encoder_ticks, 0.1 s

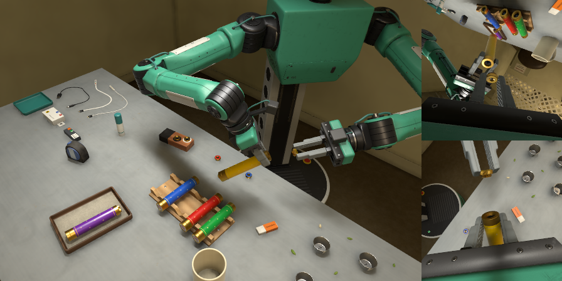R joints 70 65 -56 101 -73 83 -48, 581 -322 199, 10 52 -85, 99 -13 3, 29. L joints 74 11 -77 83 -60 31 -31, 597 -233 223, -4 -97 -23, 96 3 -28, 20. Torso joints 570. Camera 1181 -557 793, -75 11 -65, 14 99 1
2841,2788,1406,3200,1220,2995,1501,29,2894,2174,1176,2997,1369,2401,1692,20,570

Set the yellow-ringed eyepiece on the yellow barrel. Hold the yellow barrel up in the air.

2847,2760,1407,3190,1220,2981,1543,0,2889,2165,1188,2986,1374,2406,1677,0,570
